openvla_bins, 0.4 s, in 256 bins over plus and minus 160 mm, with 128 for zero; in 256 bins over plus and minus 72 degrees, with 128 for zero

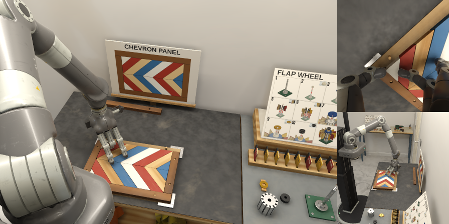R -265 130 1182, 2 77 64, 57 52 -64, 26, tips 0 -28 158, 30 111 167, 0 22 160, -30 110 167. Base. Camera 1794, 3 -73 -69

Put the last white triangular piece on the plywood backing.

128 128 128 128 128 128 42 128 126 129 128 128 128 128 130 129 128 128 128 128 128 128
